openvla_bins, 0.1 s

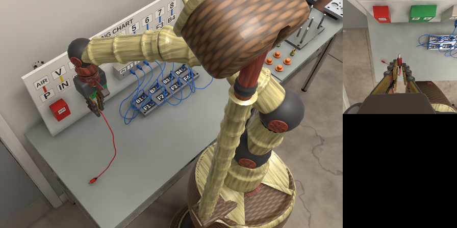R -260 -21 1195, -2 56 83, 71 -58 41, 12. Base. Camera 1287, 2 -56 -83

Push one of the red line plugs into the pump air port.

126 122 143 128 128 128 0 128 128 128
